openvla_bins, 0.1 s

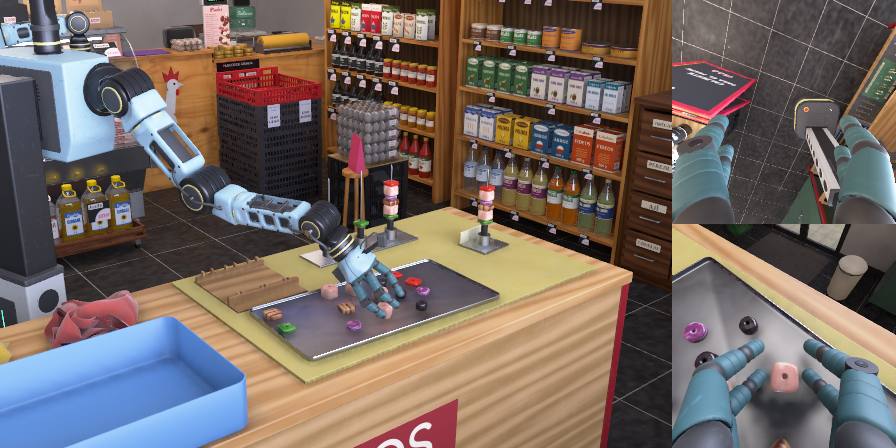R 110 161 1616, 65 75 10, -24 33 -91, 40, tips 19 -28 131, 19 28 131, -19 28 131, -19 -28 131. L -754 -379 2353, 0 94 34, 84 19 -52, 112, tips 19 66 131, 19 -66 131, -19 -66 131, -19 66 131. Base. Camera 751, 0 -94 -34

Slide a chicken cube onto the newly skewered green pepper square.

128 128 128 128 128 128 73 128 133 128 128 124 128 128 125 128 128 131 128 128 128 128 128 128 128 255 128 128 128 128 128 128 128 128 128 128 128 128 128 128 128
